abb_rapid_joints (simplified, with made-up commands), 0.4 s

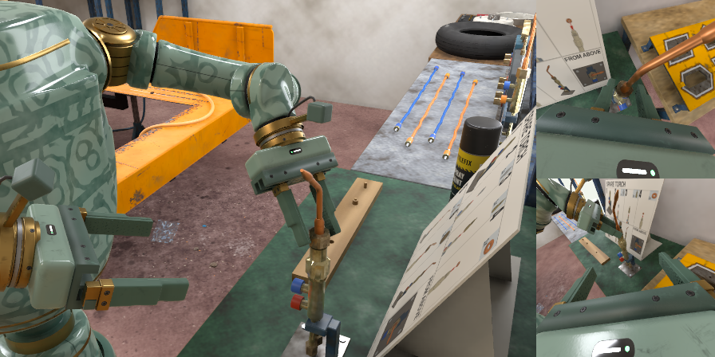R joints 87 71 -85 139 -131 30 -155, 428 -115 286, 54 75 -37, 81 -58 0, 110. L joints 74 37 -64 115 78 -87 63, 537 73 231, 57 -39 -72, -56 -83 1, 37. Torso joints 374. Base. Camera 719 -432 602, -39 78 -48, 90 44 -1
T_ROB_R: MoveAbsJ [87.3,71.4,-84.6,139.4,-130.9,29.9,-155.2], v10, fine, tool0;
T_ROB_R: g_MoveTo 110.0;
T_ROB_L: MoveAbsJ [74.0,36.7,-63.6,114.5,78.4,-86.8,63.2], v10, fine, tool0;
T_ROB_L: g_MoveTo 36.9;
Set_torso [374.1];
Set_base [0.0,0.0,0.0];

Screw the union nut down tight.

T_ROB_R: MoveAbsJ [87.2,71.4,-84.5,139.6,-131.3,30.2,-154.9], v10, fine, tool0;
T_ROB_L: MoveAbsJ [77.1,26.6,-69.1,115.2,75.6,-117.1,109.6], v150, fine, tool0;
T_ROB_L: g_MoveTo 34.9;
Set_base [0.0,0.1,0.0];
